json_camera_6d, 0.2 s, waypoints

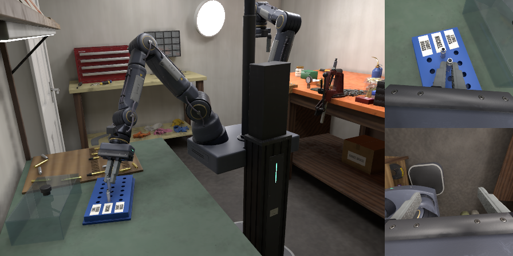R 382 -438 1719, 4 95 31, 87 -18 45, 110. L -272 170 1005, -14 92 -37, -97 -5 24, 10. Base. Camera 547, -4 -95 -31
{"right": {"position": [0.382, -0.438, 1.719], "rotation": [-0.483, -0.257, 0.837, 0.875, -0.183, 0.449], "gripper": 0.110}, "left": {"position": [-0.272, 0.170, 1.005], "rotation": [-0.199, -0.395, -0.897, -0.970, -0.050, 0.237], "gripper": 0.010}, "base": [0.000, 0.000, 0.000]}

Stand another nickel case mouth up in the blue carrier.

{"right": {"position": [0.382, -0.438, 1.719], "rotation": [-0.483, -0.257, 0.837, 0.875, -0.182, 0.449], "gripper": 0.110}, "left": {"position": [-0.271, 0.180, 1.001], "rotation": [-0.186, -0.429, -0.884, -0.975, -0.034, 0.222], "gripper": 0.000}, "base": [0.000, 0.000, 0.000]}
